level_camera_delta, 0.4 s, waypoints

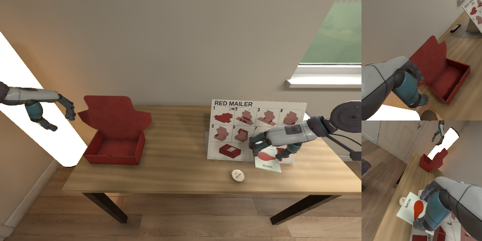R 336 461 309, 1 99 12, -97 -2 25, 66, tips 21 15 153, 30 99 155, 6 103 155. L -456 366 388, 0 100 1, -42 1 -91, 43, tips 21 -26 153, 30 -89 154, 6 -90 154. Base. Head 0 43. Camera 1411, 0 68 73, 100 0 0

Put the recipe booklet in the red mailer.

R348500501500494500485t502527496i500485498m500489498 L500500500500500500501t500499500i500500500 B500500500 E500500
